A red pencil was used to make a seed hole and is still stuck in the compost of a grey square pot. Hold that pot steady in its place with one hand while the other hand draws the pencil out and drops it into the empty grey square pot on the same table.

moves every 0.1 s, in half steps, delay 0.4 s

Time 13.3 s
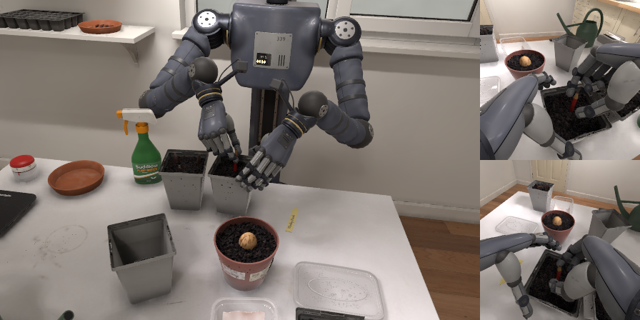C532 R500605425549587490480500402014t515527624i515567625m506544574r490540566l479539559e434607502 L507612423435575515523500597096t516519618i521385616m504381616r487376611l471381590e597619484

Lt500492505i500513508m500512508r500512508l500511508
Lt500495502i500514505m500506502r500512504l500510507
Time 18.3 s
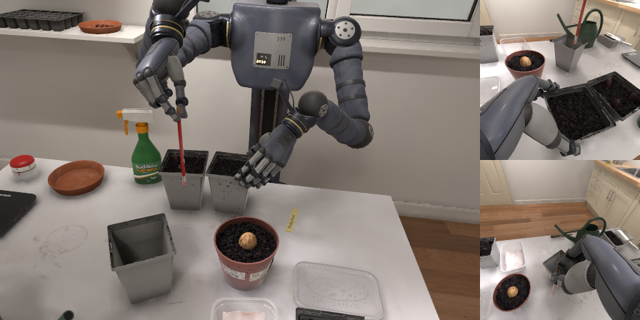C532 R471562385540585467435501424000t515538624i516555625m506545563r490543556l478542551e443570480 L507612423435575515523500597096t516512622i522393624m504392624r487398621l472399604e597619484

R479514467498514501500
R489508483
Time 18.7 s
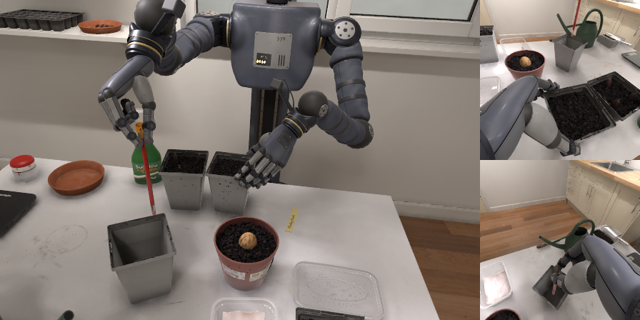C532 R460566368534584458422501438000t515538624i516555625m506545563r490543556l478542551e452561476 L507612423435574515523500597096t516512622i522393624m504392624r487398621l472399604e597619484

hold
hold
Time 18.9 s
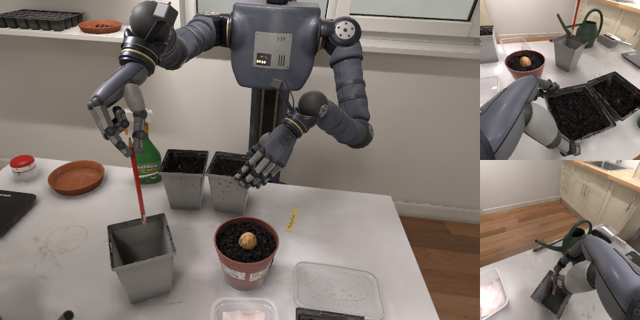C532 R458567364531584457418501442000t515538624i516555625m506545563r490543556l478542551e456557474 L507612423435574515523500597096t516512622i522393624m504392624r487398621l472399604e597619484

hold
R499514498
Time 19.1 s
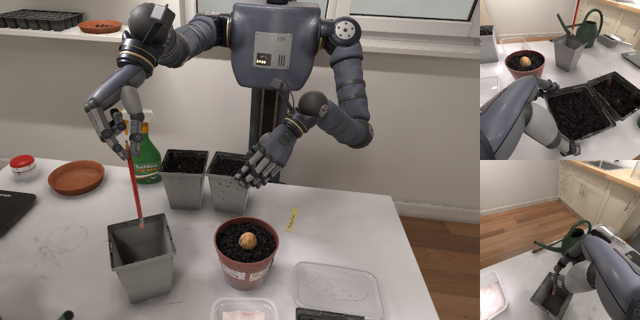C532 R457568363531584456418500443000t515538624i516555625m506545563r490543556l478542551e457556474 L507612423435574515523500597096t516512622i522393624m504392624r487398621l472399604e597619484

R497532499
R497550497 Li499504501
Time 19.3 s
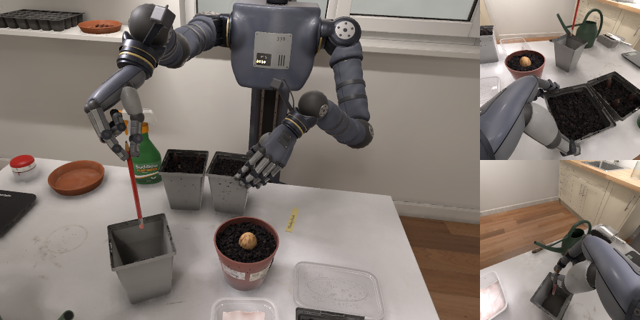C532 R457568363531584456418500443000t515538624i516555625m506545563r490543556l478542551e457557474 L507612423435574515523500597096t516512622i522393624m504392624r487398621l472399604e597619484

R497560497
R497570497
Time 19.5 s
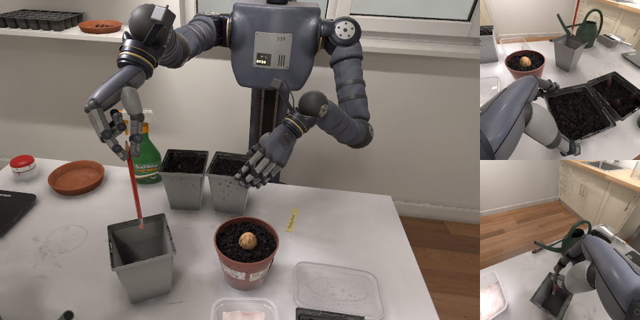C532 R457568363531584456418500443000t515538624i516555625m506545563r490543556l478542551e457557474 L507612423435574515523500597096t516512622i522393624m504392624r487398621l472399604e597619484

R497576497
R497578499
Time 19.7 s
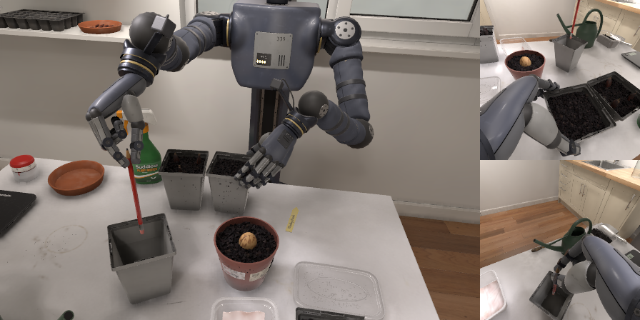C532 R457572363531584456418500443000t515538624i516555625m506545563r490543556l478542551e456559474 L507612423435574515523500597096t516512622i522393624m504392624r487398621l472399604e597619484

R497576499e490538508
R499566498
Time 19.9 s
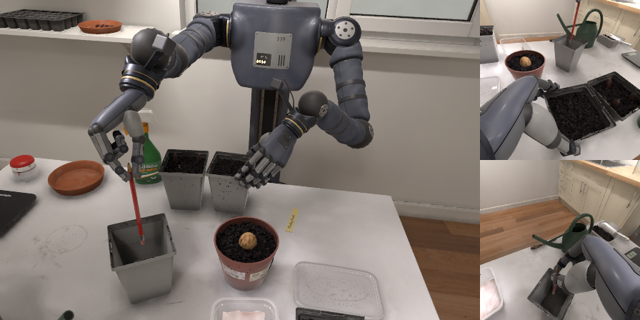C532 R456580363531584456418500443000t515538624i516555625m506545563r490543556l478542551e455563475 L507612423435574515523500597096t516512622i522394624m504392624r487398621l472399604e597619484

R500554500
R500540500
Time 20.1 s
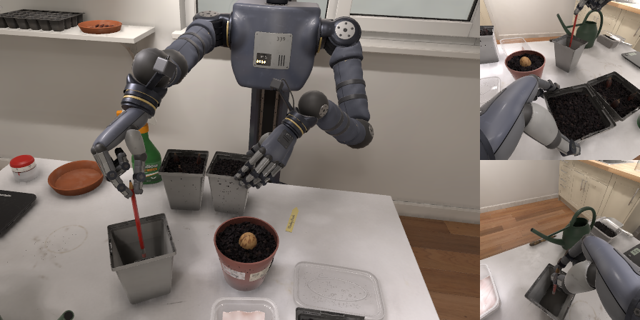C532 R456588362531584456418500443000t515538624i516555625m506545563r490543556l478542551e455568475 L507612423435574515523500597096t516512622i522394624m504392624r487398621l472399604e597619484

R500526500
R500512500
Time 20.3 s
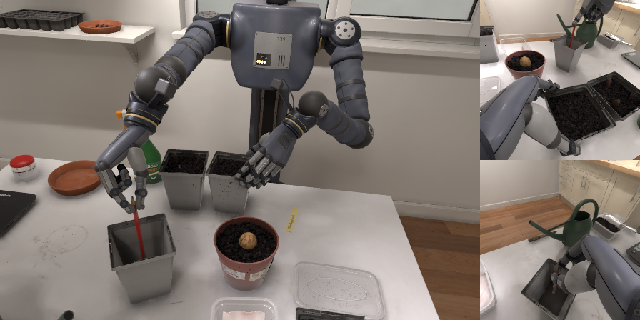C532 R456596362531584456418500443000t515538624i516555625m506545563r490543556l478542551e454573476 L507612423435574515523501597096t516512622i522394624m504392624r487398621l472399604e597620484

hold
hold
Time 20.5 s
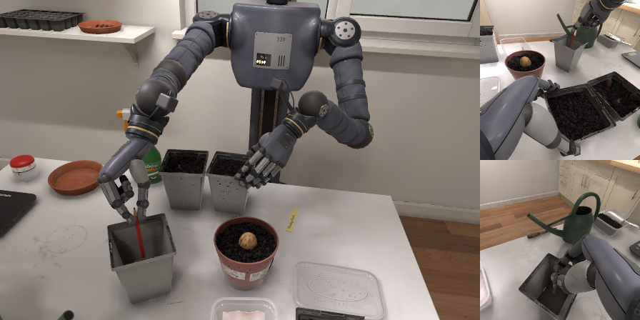C532 R456602362531584456418500443000t515538624i516555625m506545563r490543556l478542551e454576477 L507612423435574515523501597096t516512622i522394624m504392624r487398621l472399604e597620484

hold
hold
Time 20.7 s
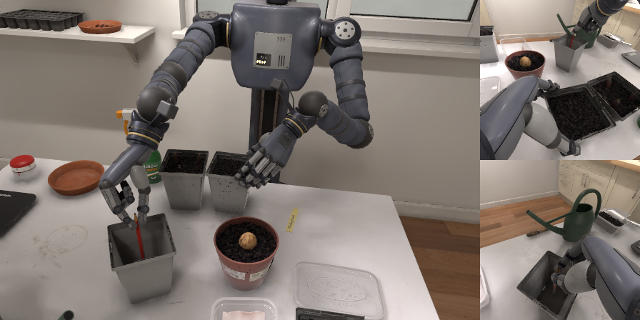C532 R456604362531584456418500443000t515538624i516555625m506545563r490543556l478542551e454577477 L507612423435574515523501597096t516512622i522394624m504392624r487398621l472399604e597620484

Rt501506498i501494498
Rt501500500i500499500 Lt501490503i498502501
